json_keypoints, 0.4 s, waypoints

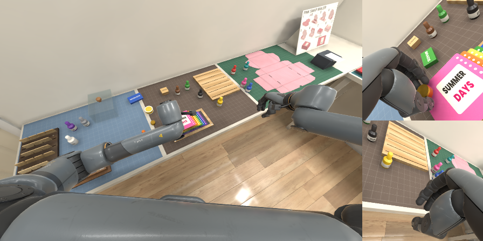R 521 -336 153, 0 1 -100, 100 7 0, 21, tips 17 28 123, 25 66 125, 6 66 124, -13 40 67. L 510 78 84, 3 0 -100, -96 -29 -3, 24, tips 16 -27 124, 25 -67 125, 6 -67 124, -13 -40 67. Base. Head 4 56. Camera 121 4 639, 56 4 -83, 7 -100 0
{"right": {"points": [520.8, -337.1, 273.4, 500.4, -337.2, 153.4, 541.4, -334.1, 153.5], "thumb": [16.6, 28.2, 123.0], "index": [25.2, 65.7, 124.7], "middle": [5.6, 66.0, 124.3], "ring": [-13.1, 40.4, 66.7]}, "left": {"points": [506.6, 78.3, 203.8, 489.3, 71.7, 83.3, 530.8, 84.5, 84.5], "thumb": [16.4, -26.9, 124.0], "index": [25.3, -66.7, 124.8], "middle": [5.6, -67.0, 124.5], "ring": [-13.1, -40.1, 66.6]}, "base": [0.0, 0.0, 0.000], "head": [0.068, 0.977]}

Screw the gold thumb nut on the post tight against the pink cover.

{"right": {"points": [520.7, -336.7, 273.5, 500.2, -336.7, 153.5, 541.4, -333.7, 153.5], "thumb": [16.7, 28.1, 123.1], "index": [24.9, 65.7, 124.7], "middle": [5.6, 66.7, 124.2], "ring": [-13.1, 40.4, 66.8]}, "left": {"points": [506.2, 76.3, 203.4, 498.7, 73.0, 83.1, 521.2, 82.7, 83.9], "thumb": [18.2, -41.1, 120.4], "index": [25.3, -60.7, 123.4], "middle": [5.6, -61.9, 122.7], "ring": [-13.1, -40.2, 63.6]}}
